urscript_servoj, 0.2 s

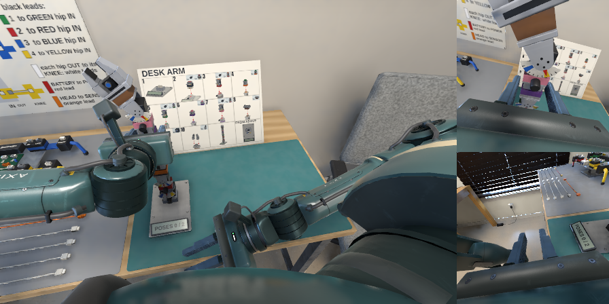R joints 44 66 -98 135 -3 -6 42, 262 -47 108, 24 89 -39, 97 -25 3, 26. L joints 92 14 -105 117 13 -80 101, 491 -66 267, 89 -31 -34, -33 -94 0, 49. Torso joints 373. Base. Head -30 45. Camera 100 -41 561, 61 -35 -71, -50 -87 0
servoj([0.7626, 1.1514, -1.7033, 2.3583, -0.0539, -0.1077, 0.7330]) # right
rq_move(195) # right
servoj([1.6043, 0.2467, -1.8313, 2.0477, 0.2287, -1.4002, 1.7607]) # left
rq_move(141) # left
set_torso([0.373])
set_base([0.000, 0.000, 0.0000])
set_head([-0.5225, 0.7862])

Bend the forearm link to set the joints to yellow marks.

servoj([1.6037, 0.2483, -1.8308, 2.0471, 0.2282, -1.3984, 1.7596]) # left
rq_move(223) # left
set_base([0.000, 0.000, -0.0001])
set_head([-0.5201, 0.7860])
